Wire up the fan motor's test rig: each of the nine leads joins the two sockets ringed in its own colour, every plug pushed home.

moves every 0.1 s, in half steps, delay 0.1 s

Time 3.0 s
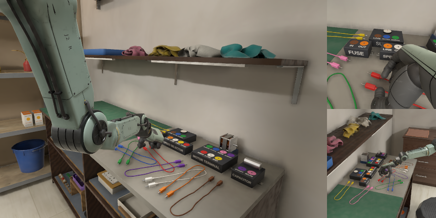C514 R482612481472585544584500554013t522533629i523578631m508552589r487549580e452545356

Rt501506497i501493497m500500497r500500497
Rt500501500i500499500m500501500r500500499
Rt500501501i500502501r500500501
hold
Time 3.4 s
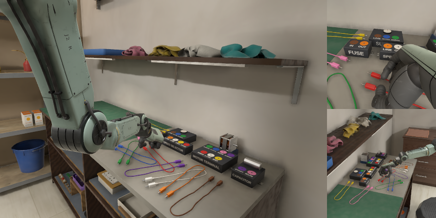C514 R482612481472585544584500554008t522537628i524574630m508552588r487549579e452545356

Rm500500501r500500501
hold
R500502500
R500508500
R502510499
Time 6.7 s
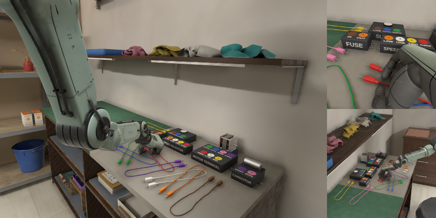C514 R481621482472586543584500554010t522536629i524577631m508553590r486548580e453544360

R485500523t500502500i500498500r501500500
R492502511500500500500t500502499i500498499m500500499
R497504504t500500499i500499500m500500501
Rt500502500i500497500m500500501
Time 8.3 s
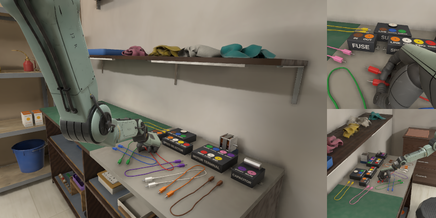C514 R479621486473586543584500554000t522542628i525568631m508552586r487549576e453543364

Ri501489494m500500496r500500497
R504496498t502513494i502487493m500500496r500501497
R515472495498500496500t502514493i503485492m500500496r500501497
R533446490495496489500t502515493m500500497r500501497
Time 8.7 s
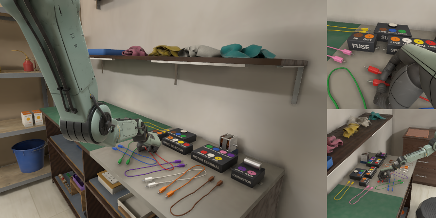C514 R479621486472586543584500554000t522542628i524568631m508552580r487549572e453543364

R561432483488492477500i503485491m500501497r500501497
R581436475484488463500
R592446474479484453500
R594456473475482445500m500501499r500501499
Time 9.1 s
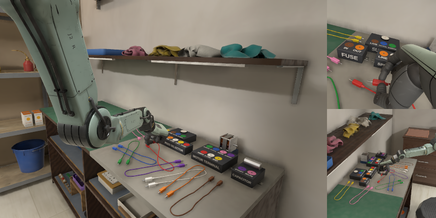C514 R492608482486593535580490559000t522543628i527567632m508553576r487550569e454544360

R592464474474482444500
R592472474473482442500
R592476474475480441500
R593484471475480441500
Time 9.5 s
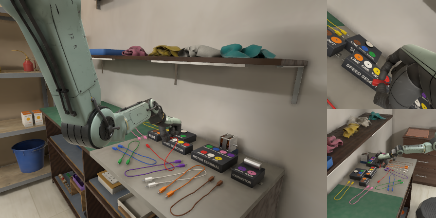C514 R514600475522596517563473573000t522543629i527567632m508554576r487551568e456544360

R596490468474482444500
R600496468475484445500
R603504469479484450500
R595516470484486459500
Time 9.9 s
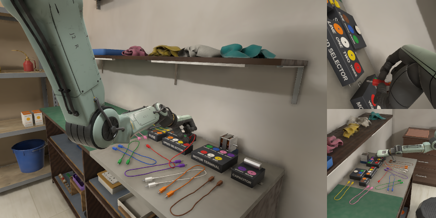C514 R537596468559580505538467586000t522543629i527567632m508554576r487551568e459544360

R569528477489492474500
R540530487494496487500
R515518495
hold
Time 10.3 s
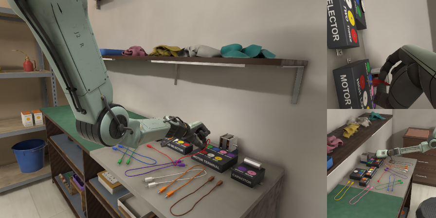C514 R554601463575566503524469592000t522543629i527567632m508554576r487551568e464542361

hold
R500500500
hold
hold
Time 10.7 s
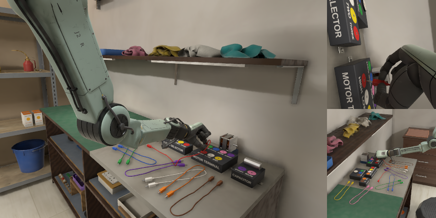C514 R554601462575566503524468592000t522543629i527567632m508554576r487551568e464542362

hold
Rt503514493
hold
hold
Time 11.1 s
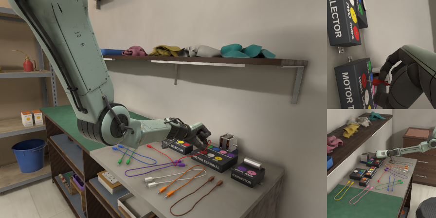C514 R554601462575566503524468592000t522543629i527567631m508554576r487551568e464542362

hold
hold
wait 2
R498500501499500498500
R497500504494500492500
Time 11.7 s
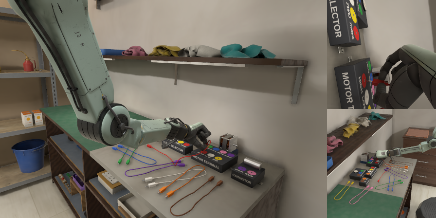C514 R554601463575566503524468592000t522542629i528567631m508554576r487551568e464542362

R495500507484500486500
R494500510479500481500
R492502511477500480500
R494500510478500482500
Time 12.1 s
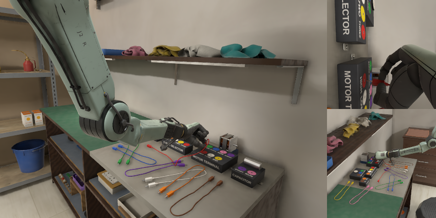C514 R553601464582557495521477595000t522542629i528567631m508554576r487551568e464541365

R493500508481500485500
R497504504489500492500
R498504501
R499508498500500500500
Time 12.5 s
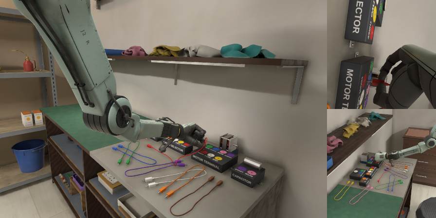C514 R553601465587548490519486597000t522542629i528567631m508554576r487551568e464539370

R500510500
R501508502
R500508500
hold
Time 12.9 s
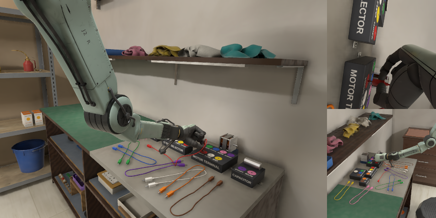C514 R553603465587548490519486597000t522542629i528567631m508554576r487551568e465538371

hold
hold
hold
R501510497t503522488i502479486m500500501
R499518494502500499500t504526484i503475482
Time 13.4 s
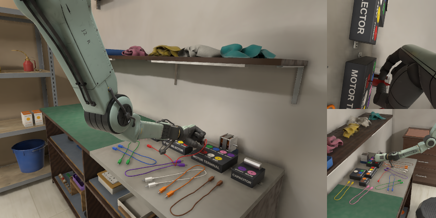C514 R552603465587548490519486597000t522542629i528567631m508554576r487551568e465538371

R498520492i503474481
R500520491t505527483i506473480
R501524488m500500499
R501526488
